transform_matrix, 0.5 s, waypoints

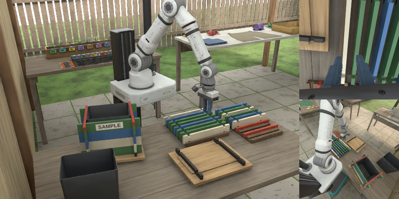R 496 143 181, 1 0 -100, -100 1 -1, 24. Base. Camera 1488 -856 880, -77 49 -41, 55 83 -3
matrix: -0.008 -1.000 0.006 0.496 -1.000 0.008 0.000 0.143 0.000 -0.006 -1.000 0.181; gripper: 0.024
base: 0.000 0.000 0.000

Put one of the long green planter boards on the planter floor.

matrix: -0.183 -0.983 0.004 0.472 -0.983 0.183 0.002 0.148 -0.002 -0.003 -1.000 0.190
